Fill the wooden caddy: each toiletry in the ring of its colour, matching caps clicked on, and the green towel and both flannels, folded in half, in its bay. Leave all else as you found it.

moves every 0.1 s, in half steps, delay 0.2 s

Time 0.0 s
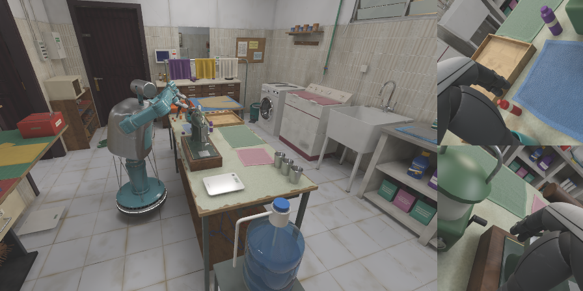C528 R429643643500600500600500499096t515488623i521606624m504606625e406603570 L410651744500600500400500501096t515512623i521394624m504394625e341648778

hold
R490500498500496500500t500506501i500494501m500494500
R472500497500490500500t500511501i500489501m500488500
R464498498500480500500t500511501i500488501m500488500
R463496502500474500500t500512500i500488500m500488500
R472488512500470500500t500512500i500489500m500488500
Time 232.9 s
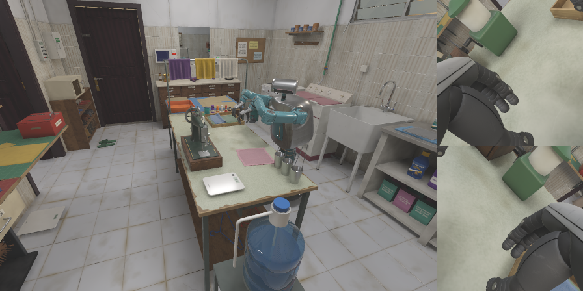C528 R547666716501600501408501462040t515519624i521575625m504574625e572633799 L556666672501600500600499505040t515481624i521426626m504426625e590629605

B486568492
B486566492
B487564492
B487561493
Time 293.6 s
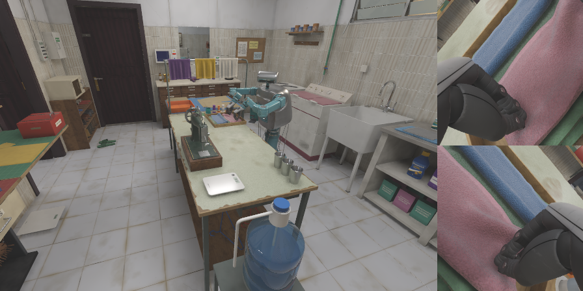C528 R531690802500600500411500454000t513545623i521548625m503546624e544646887 L548690761500600500599500513000t515458624i522453624m507453624e599647696

R508500501 L504500501
R506500503 L504500501
hold
R502500500 L502500500
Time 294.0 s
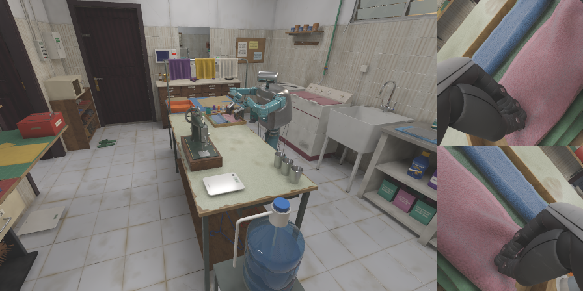C528 R532690802500600500411500454000t513545623i521548625m503546624e544646887 L548690762500600500599500513000t515458624i522453624m507453624e599647696

hold
hold
R502500500
R504500503 L502500500
R506500503
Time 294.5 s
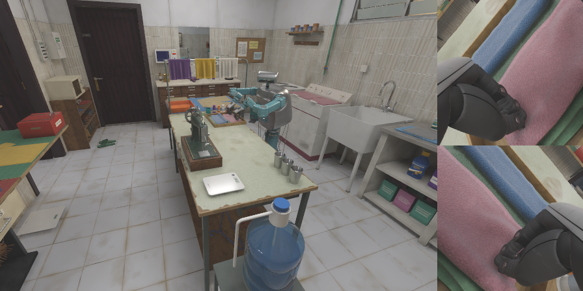C528 R533690803500600500411500454000t513545623i521548625m503546624e544646887 L549690762500600500599500513000t515458624i522453624m507453624e599647696

R508500503
R508500501 L502500500
R506500501
R506500501 L502500502
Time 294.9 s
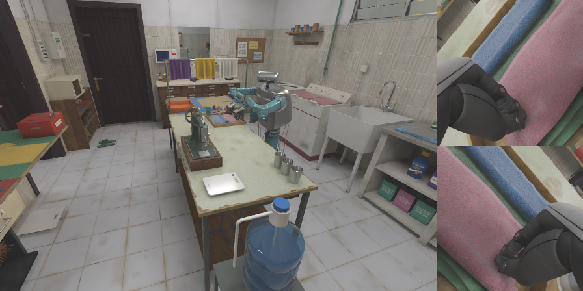C528 R534690803500600500411500454000t513545623i521548625m503546624e544646887 L549690762500600500599500513000t515458624i522453624m507453624e599647696

R506500503
R506500503
R508500501 L502500500
R508500501
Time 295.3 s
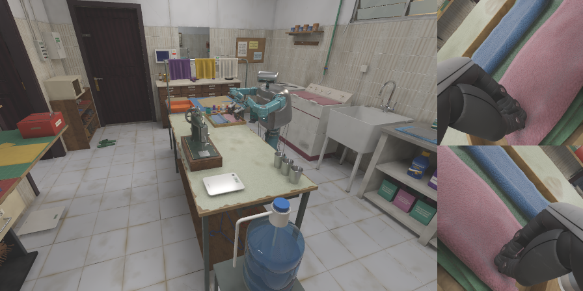C528 R535690804500600500411500454000t513545623i521548625m503546624e544646888 L549690762500600500599500513000t515458624i522453624m507453624e599647696

R506500501 L502500500
R506500503 L502502500
R506500503 L502502500
L502500500
